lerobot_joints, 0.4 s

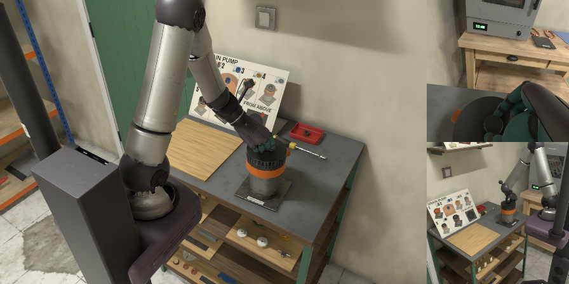R joints 9 26 14 123 106 -52 -2, 464 -117 207, 43 -13 -89, -27 -96 0, 15, tips 16 24 124, 15 64 126, 7 45 63, -10 43 56, -22 41 51. Torso joints 812. Base. Camera -318 -475 896, 64 46 -62, 56 -83 -4
{"j1.pos": 8.8, "j2.pos": 26.0, "j3.pos": 14.2, "j4.pos": 123.3, "j5.pos": 105.9, "j6.pos": -52.4, "j7.pos": -1.9, "grip.pos": 16, "thumb_x.pos": 15.8, "thumb_y.pos": 24.2, "thumb_z.pos": 124.2, "index_x.pos": 15.1, "index_y.pos": 63.8, "index_z.pos": 125.7, "middle_x.pos": 6.9, "middle_y.pos": 45.1, "middle_z.pos": 62.6, "ring_x.pos": -10.4, "ring_y.pos": 43.0, "ring_z.pos": 55.9, "little_x.pos": -21.6, "little_y.pos": 41.4, "little_z.pos": 51.1, "t1.pos": 812.4, "forward.pos": 0.0, "left.pos": 0.0, "turn_left.pos": 0.0}

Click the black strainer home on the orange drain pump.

{"j1.pos": 9.1, "j2.pos": 24.4, "j3.pos": 14.6, "j4.pos": 123.3, "j5.pos": 107.2, "j6.pos": -52.7, "j7.pos": -3.7, "grip.pos": 24, "thumb_x.pos": 15.7, "thumb_y.pos": 18.5, "thumb_z.pos": 123.6, "index_x.pos": 14.4, "index_y.pos": 70.1, "index_z.pos": 125.0, "middle_x.pos": 6.8, "middle_y.pos": 45.2, "middle_z.pos": 62.6, "ring_x.pos": -10.7, "ring_y.pos": 43.4, "ring_z.pos": 55.6, "little_x.pos": -20.9, "little_y.pos": 40.4, "little_z.pos": 51.8, "t1.pos": 813.0, "forward.pos": 0.1, "left.pos": 0.1, "turn_left.pos": 0.0}
